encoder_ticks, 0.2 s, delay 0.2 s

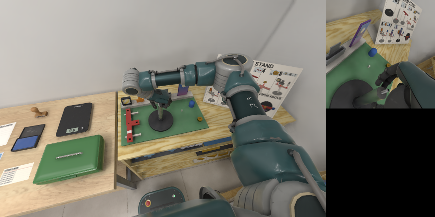R joints 87 24 -99 100 72 -115 160, 500 -90 155, 1 0 -100, 9 -100 0, 33, tips 15 23 124, 24 71 126, 6 71 125, -10 41 61, -22 40 55. Torso joints 807. Base. Head -13 53. Camera 127 -19 639, 58 -13 -80, -22 -97 0
3037,2325,920,3191,2870,737,3865,33,15,23,124,24,71,126,6,71,125,-10,41,61,-22,40,55,807,0,0,2048,1901,2652

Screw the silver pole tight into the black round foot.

3106,2415,825,3368,2689,923,3536,34,15,23,124,24,71,125,6,71,125,-10,41,64,-21,40,59,807,0,0,2048,1901,2652
